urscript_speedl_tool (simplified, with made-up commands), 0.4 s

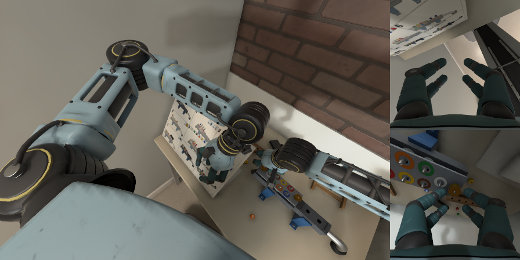R 285 522 228, 15 94 31, -90 0 43, 30, tips 18 -23 131, 19 23 131, -19 22 131, -19 -22 131. L 33 415 160, -33 94 -8, 24 1 -97, 30, tips 18 23 131, 19 -23 131, -19 -23 131, -19 23 131. Base. Camera 1496, 0 80 60, 100 0 0

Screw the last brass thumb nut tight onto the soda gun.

right: speedl(in_tool([-0.002, 0.019, -0.020, -0.44, 0.01, -1.21]), a=5)
right: rq_move(185)
right: set_thumb([0.000, 0.000, 0.000])
right: set_index([0.000, 0.000, 0.000])
right: set_middle([0.000, 0.000, 0.000])
right: set_ring([0.000, 0.000, 0.000])
left: speedl(in_tool([0.000, 0.000, 0.000, 0.00, 0.00, 0.00]), a=5)
left: rq_move(187)
left: set_thumb([0.000, 0.000, 0.000])
left: set_index([0.000, 0.000, 0.000])
left: set_middle([0.000, 0.000, 0.000])
left: set_ring([0.000, 0.000, 0.000])
set_base([0.000, 0.000, 0.000])
